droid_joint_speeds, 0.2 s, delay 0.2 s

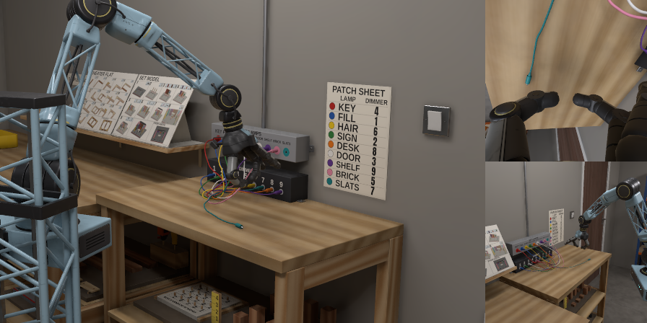R joints -9 23 -49 114 18 37 -33, 580 -356 120, 14 -24 -96, 95 -23 19, 22, tips 0 -24 158, 30 125 156, 0 22 160, -30 125 157. Torso joints 409. Base. Camera -1297 -1090 573, 91 37 -19, 38 -93 1

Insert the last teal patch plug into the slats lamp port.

[0.06, 0.23, -0.08, 0.16, 0.11, 0.06, 0.39, 0.85, 0.000, 0.000, 0.000, 0.000, 0.000, 0.000, 0.000, 0.000, 0.000, 0.000, 0.000, 0.000, 0.000, 0.000, 0.000, 0.00]
